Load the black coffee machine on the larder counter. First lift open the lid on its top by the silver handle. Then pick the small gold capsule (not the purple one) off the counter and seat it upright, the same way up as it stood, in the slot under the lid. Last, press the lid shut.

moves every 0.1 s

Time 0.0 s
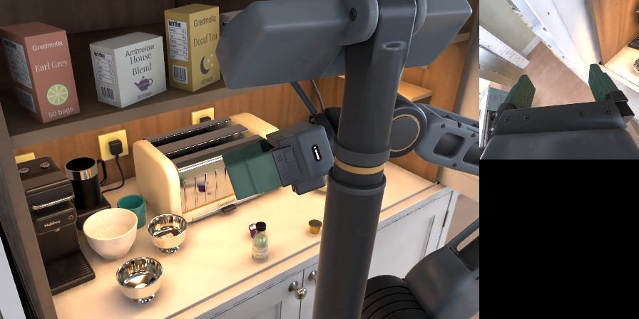C528 R496569364406528482493536593094e618592388

hold
R498501502499501500500
R495503504497502500500
R489507508494505500500
R483511514491508501500
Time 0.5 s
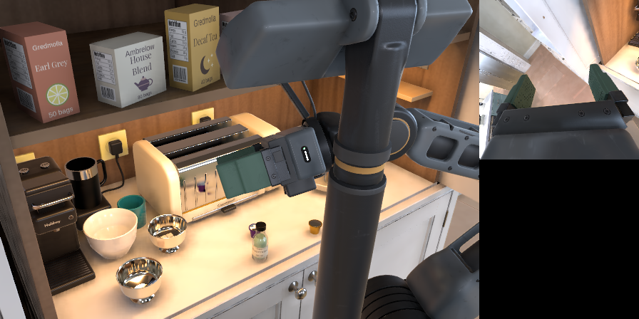C528 R493571366405527485497542591094e618591385

R475515521487511501500
R470519526484513502500
R466522530482515502500
R465523532481515502460
R465523533480515503460
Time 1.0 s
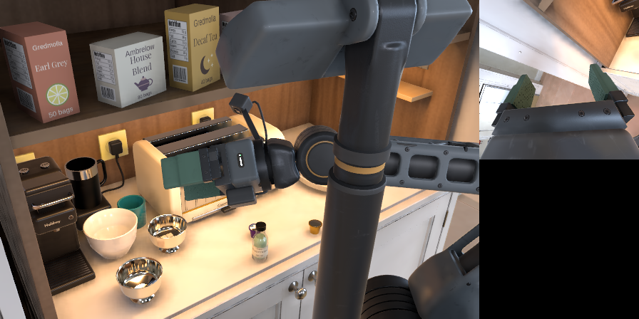C528 R476582381402522502516569571094e610583373

R466524534480516503460
R468523533481515503460
R469522530482514503460
R470522529483514503460
R469523531483516503462
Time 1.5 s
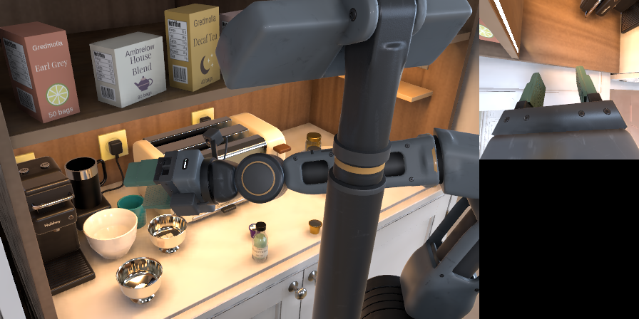C528 R459595398405520522527589537050e591573371

R467525532482518503500
R466527533482519502500
R466527532482519503500
R467526532482519503500
R466526530482519504500
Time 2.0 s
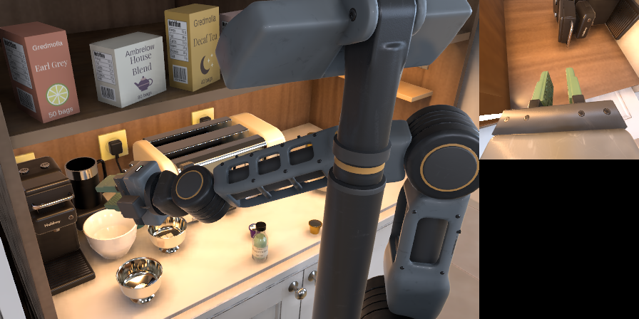C528 R441609416416528546529596495026e564567376

R466526529484519504500
R466524526486516503500
R469520520490511502500
R473515514494507502500
R480509508497503502500
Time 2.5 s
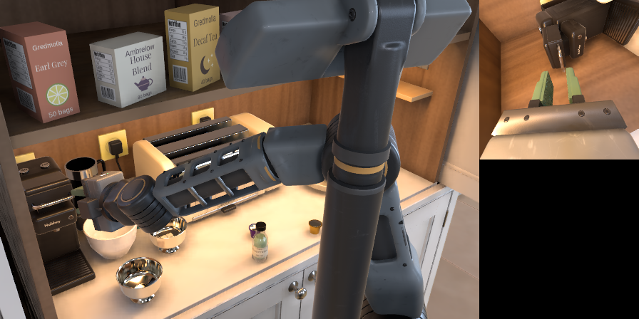C528 R425620428426534558520593471026e540570381

R488504504499501501500
R495501501
hold
hold
R500499500
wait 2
R500499500
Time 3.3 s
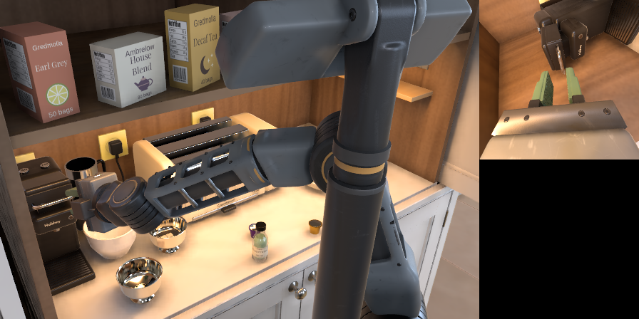C528 R423621428426534558520593470026e536571382

hold
hold
R497501501
R492503503
R485507506499499500500
R480509507
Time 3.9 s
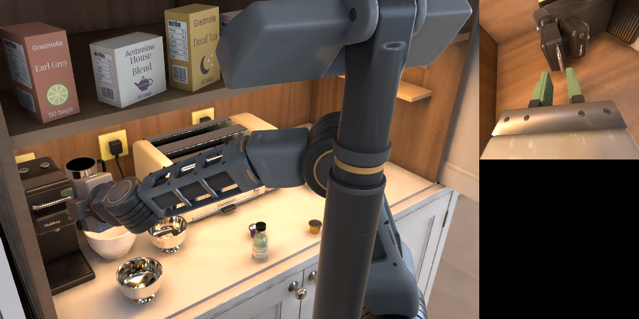C528 R419622429426534558520593470026e533572383

R480508508
R482508508
R485507509
R487505509500499500481
R490504508
